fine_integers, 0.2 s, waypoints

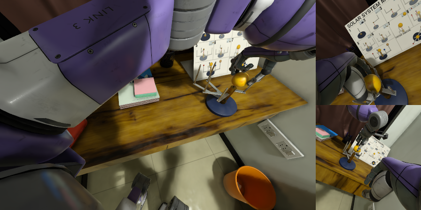R 400 -337 200, 21 15 -97, 79 56 26, 14, tips 15 32 124, 21 61 126, 4 62 126, -12 62 122. L 585 -69 168, 0 0 -100, -58 -82 0, 44, tips 15 -17 124, 24 -75 125, 6 -76 125, -10 -40 66. Base. Head 30 55. Camera 182 36 418, 50 29 -82, 50 -87 0
39957,-33668,20036,13828,26621,3513,1399,1529,3243,12439,2098,6130,12577,406,6153,12575,-1244,6235,12180,58493,-6896,16847,-29933,9468,-45,4352,1518,-1727,12431,2368,-7547,12519,643,-7611,12535,-982,-4034,6572,0,0,0,5238,9591

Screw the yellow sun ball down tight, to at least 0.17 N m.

40000,-33568,20113,13828,26619,3513,1366,1516,3249,12441,2095,6124,12577,408,6096,12529,-1248,6257,12185,58573,-6819,16872,-27582,15008,-50,2596,1618,-3327,12131,2268,-6847,12419,643,-6811,12335,-982,-4034,6272,-35,-1,2,5167,9587
